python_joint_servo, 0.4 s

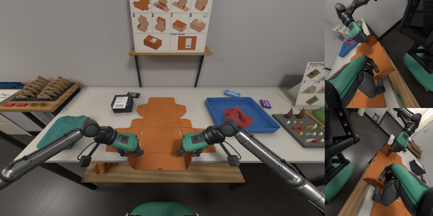R joints 12 46 -26 123 75 -75 -50, 332 -112 45, 0 4 -100, 0 100 4, 11, tips 17 27 107, 18 62 108, 7 44 68, -9 40 59, -21 40 54. L joints 18 58 -34 123 83 -66 -50, 333 134 42, 1 -3 -100, -1 100 -3, 10, tips 17 -28 107, 18 -62 108, 6 -43 68, -10 -40 60, -21 -39 54. Torso joints 276. Base. Head 0 38. Camera 126 0 535, 73 0 -69, 0 -100 0
right.servo_j([0.217, 0.811, -0.455, 2.142, 1.316, -1.314, -0.870])
right.gripper.move(0.011)
right.move_thumb(0.017, 0.027, 0.107)
right.move_index(0.018, 0.062, 0.108)
right.move_middle(0.007, 0.044, 0.068)
right.move_ring(-0.009, 0.040, 0.059)
right.move_little(-0.021, 0.040, 0.054)
left.servo_j([0.316, 1.010, -0.594, 2.141, 1.441, -1.146, -0.878])
left.gripper.move(0.010)
left.move_thumb(0.017, -0.028, 0.107)
left.move_index(0.018, -0.062, 0.108)
left.move_middle(0.006, -0.043, 0.068)
left.move_ring(-0.010, -0.040, 0.060)
left.move_little(-0.021, -0.039, 0.054)
torso.move(0.276)
base.move(0.000, 0.000, 0.000)
head.move(0.000, 0.667)

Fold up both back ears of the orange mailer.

right.gripper.move(0.012)
right.move_thumb(0.017, 0.028, 0.107)
right.move_index(0.017, 0.066, 0.108)
right.move_middle(0.007, 0.044, 0.074)
right.move_ring(-0.010, 0.040, 0.064)
right.move_little(-0.021, 0.039, 0.057)
left.gripper.move(0.012)
left.move_thumb(0.017, -0.028, 0.106)
left.move_index(0.017, -0.066, 0.108)
left.move_middle(0.006, -0.043, 0.073)
left.move_ring(-0.010, -0.040, 0.065)
left.move_little(-0.022, -0.040, 0.057)
head.move(0.001, 0.665)
